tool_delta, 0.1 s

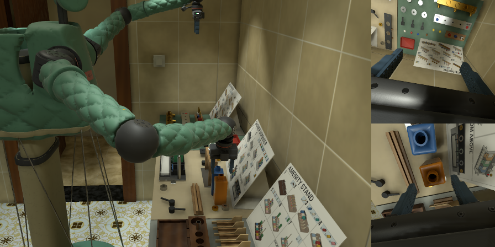R 161 669 1216, 0 99 13, 100 0 4, 66. L 69 171 2070, 0 100 0, -4 0 100, 110. Base. Camera 835, 0 35 94, 100 -1 0

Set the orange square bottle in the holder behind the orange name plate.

R500499531500500500500 L500499500500500500500 B500500500
